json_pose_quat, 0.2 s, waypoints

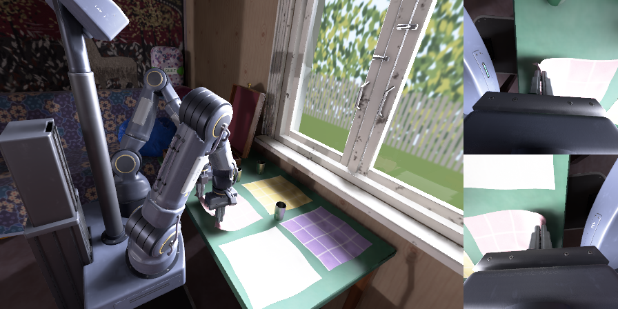R 318 -105 56, -3 0 -100, -100 1 3, 1. L 321 78 50, -2 0 -100, 100 -2 -2, 2. Base. Camera -26 -688 669, 49 75 -45, 85 -52 6
{"right": {"position": [0.318, -0.105, 0.056], "rotation": [0.009, 0.702, -0.712, -0.010], "gripper": 0.001}, "left": {"position": [0.321, 0.078, 0.050], "rotation": [0.009, -0.714, -0.700, 0.008], "gripper": 0.002}, "base": [0.000, 0.000, 0.000]}

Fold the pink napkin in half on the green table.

{"right": {"position": [0.325, -0.106, 0.067], "rotation": [-0.002, 0.699, -0.715, 0.001], "gripper": 0.000}, "left": {"position": [0.328, 0.078, 0.063], "rotation": [0.002, -0.714, -0.700, -0.003], "gripper": 0.005}, "base": [0.000, 0.000, 0.001]}
